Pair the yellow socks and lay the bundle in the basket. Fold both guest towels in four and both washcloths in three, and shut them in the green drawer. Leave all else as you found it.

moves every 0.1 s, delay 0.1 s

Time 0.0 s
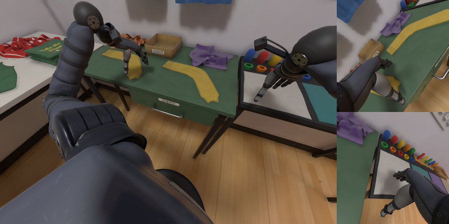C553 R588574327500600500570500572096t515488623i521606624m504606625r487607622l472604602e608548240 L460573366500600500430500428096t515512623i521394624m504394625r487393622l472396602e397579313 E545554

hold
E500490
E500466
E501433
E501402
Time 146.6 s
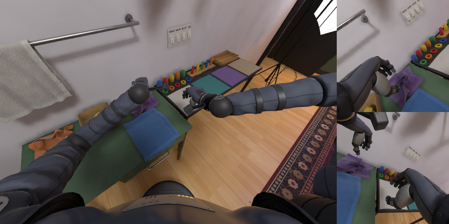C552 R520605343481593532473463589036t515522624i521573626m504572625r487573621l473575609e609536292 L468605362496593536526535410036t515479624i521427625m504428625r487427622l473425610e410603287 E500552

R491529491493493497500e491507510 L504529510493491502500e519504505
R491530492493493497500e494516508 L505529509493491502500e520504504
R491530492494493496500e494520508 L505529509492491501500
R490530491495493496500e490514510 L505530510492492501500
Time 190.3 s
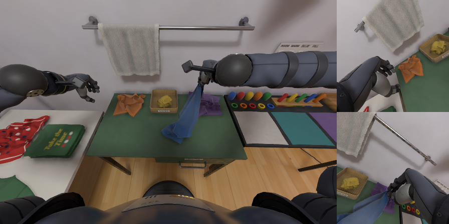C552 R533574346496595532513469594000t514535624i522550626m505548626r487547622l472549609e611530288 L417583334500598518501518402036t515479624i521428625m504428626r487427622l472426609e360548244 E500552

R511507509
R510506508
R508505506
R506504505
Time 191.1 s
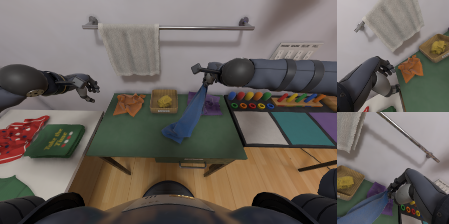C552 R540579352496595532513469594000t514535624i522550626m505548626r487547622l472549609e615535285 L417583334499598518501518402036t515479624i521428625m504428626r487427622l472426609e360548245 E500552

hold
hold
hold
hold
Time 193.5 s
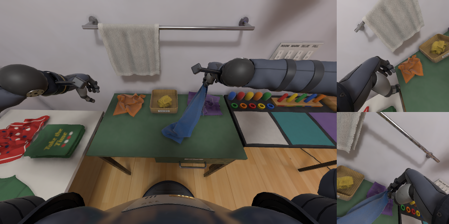C552 R540579352496595532513469594000t514535624i522550626m505548626r487547622l472549609e615535285 L417583334499598518501518402036t515479624i521428625m504428626r487427622l472426609e360548245 E500552

hold
R500499500 L502501499
L504502499500499500500
R500498500 L508504499500498500500
R501498500 L511506498499497500500
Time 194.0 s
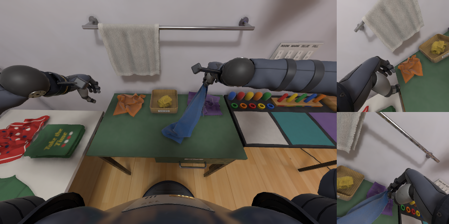C552 R540579352496595532513469594000t514535624i522550626m505548626r487547622l472549609e615534285 L419584334499598518502518402036t515479624i521428625m504428626r487427622l472426609e360548245 E500552

R501498501 L516508496499497500500
R501497501 L519511495499496500500
R501496500 L523513495499494500500
R502495500 L526515495499494499500
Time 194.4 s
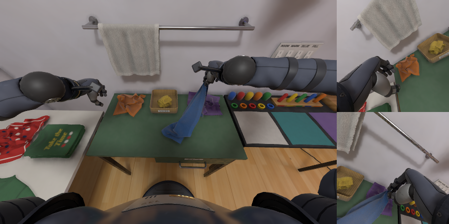C552 R540578352496595532513469594000t514535624i522550626m505548626r487547622l472549609e615534285 L426588332499599516508516402036t515479624i521428625m504428626r487427622l472426609e361547252 E500552

R502495501e502495497 L528516495498494499500
R502495501 L529516494498493500500
R502495501 L528516494499493500500
R502495501 L528517494499493500500e522501539
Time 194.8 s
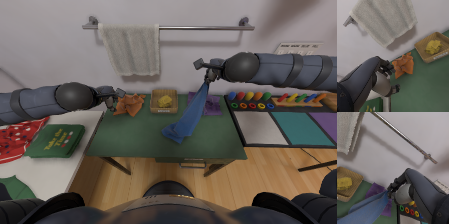C552 R541576352496595532513469594000t514535624i522550626m505548626r487547622l472549609e616533284 L440596329498599514519514403036t515479624i521428625m504428626r487427622l472426609e369548271 E500552

R502494501 L528518495498493500500e526501540
R502494501 L528517495498493500500
R502494501 L528517495498493499500
R502495500 L527518494498494499500
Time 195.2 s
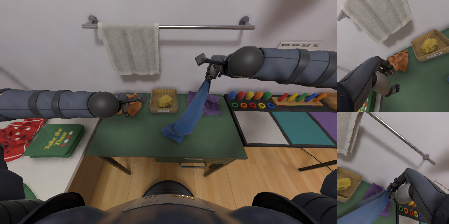C552 R542573353496595532513469594000t514535624i522550626m505548626r487547622l472549609e616532283 L451602327497599511529512405036t515479624i521428625m504428626r487427622l472426609e378548284 E500552

R502494500 L527518494499494500500
R502494501 L527518495499493500500
R503494501 L527518496498492499500e537512525
R503495501 L527518495498492499500e538506523
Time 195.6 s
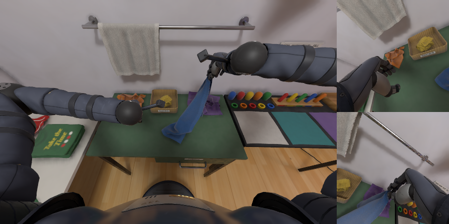C552 R543571353496595532513469594000t514535624i522550626m505548626r487547622l472549609e617531282 L463611325497600509539509408036t515479624i521428625m504428626r487427622l472426609e392555298 E500552

R503494501 L527519495499491500500e540502522
R502494501 L527519495499490499500e540503519
R502494501 L526519495499490499500
R502494501 L526519496499490499500
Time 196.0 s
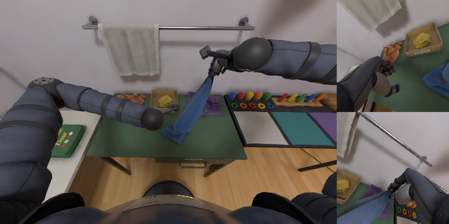C552 R544568354496595532513469594000t514535624i522550626m505548626r487547622l472549609e617530281 L475619323497600506552507415036t515479624i521428625m504428626r487427622l472426609e410557308 E500552

R503494501 L526519496499490499500
R503494501 L526520496499490499500
R503493501 L526520496499490499500
R503494501 L525520496499490499500
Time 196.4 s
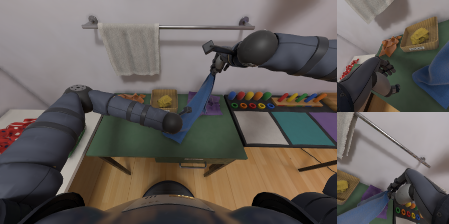C552 R545566354496595532513469594000t514535624i522550626m505548626r487547622l472549609e618530280 L487628321497600504565505424036t515479624i521428625m504428626r487427622l472426609e425567311 E500552

R503494501 L525520496499491499500e530517498
R502494501 L524519496499491499500e529515497
R502494500 L521517496500492499500e525514496
R502495500 L518515497500493499500e521513496
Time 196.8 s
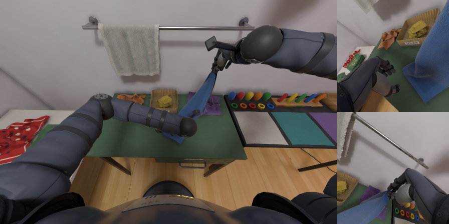C552 R547563355496595532513469594000t514535624i522550626m505548626r487547622l472549609e618529279 L499638319498600502576503435036t515479624i521428625m504428626r487427622l472426609e442577310 E500552

R502496501 L514512498499494499500e516510496
R501497501 L511509498499496499500
L507506499500497499500
R500499500 L504503500
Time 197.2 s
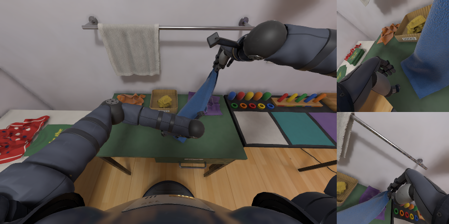C552 R547562355496595532513469594000t514535624i522550626m505548626r487547622l472549609e618529279 L504642318499600501580502440036t515479624i521428625m504428626r487427622l472426609e447580308 E500552

L502501500500499500500
hold
hold
hold
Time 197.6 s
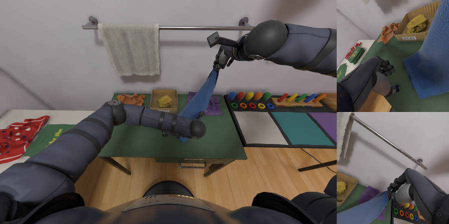C552 R547562355496595532513469594000t514535624i522550626m505548626r487547622l472549609e618529279 L504643318499600501581502442036t515479624i521428625m504428626r487427622l472426609e448581308 E500552

hold
hold
hold
hold
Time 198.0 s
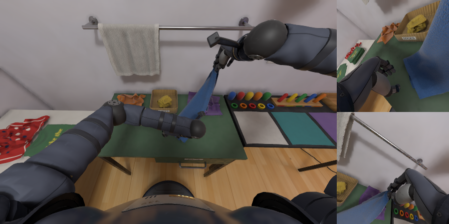C552 R547562355496595532513469594000t514535624i522550626m505548626r487547622l472549609e618529279 L504643318499600501581502442036t515479624i521428625m504428626r487427622l472426609e448581308 E500552

hold
hold
hold
hold
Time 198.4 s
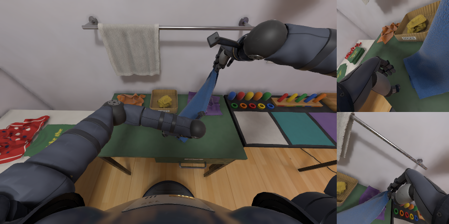C552 R547562355496595532513469594000t514535624i522550626m505548626r487547622l472549609e618529279 L504643318499600501581502442036t515479624i521428625m504428626r487427622l472426609e448581308 E500552

hold
hold
hold
hold
